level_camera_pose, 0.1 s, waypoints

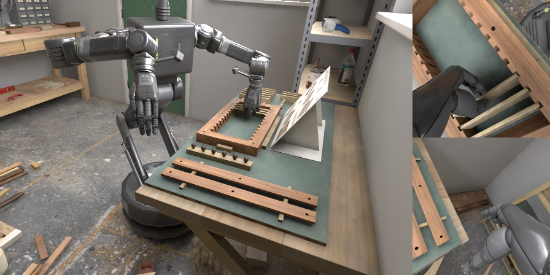R -140 347 734, 0 100 0, 20 0 -98, 96, tips 15 -12 123, 21 106 124, 4 106 125, -13 107 122, -28 104 102. L 235 505 1235, 22 83 52, 34 -56 75, 2, tips 15 -39 124, 23 -56 126, 7 -56 126, -10 -43 56, -22 -42 51. Base. Camera 1333, 2 47 88, 100 -5 0
R465587434500600500520500402096t500500500i500500500m500500500r500500500l500500500 L559626559522583552534444575002t500500500i500500500m500500500r500500500l500500500 B500500500

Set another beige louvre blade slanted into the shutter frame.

R465587433500600500520500402096 L559626559522583552534444575004i500498500m500499500r500501501
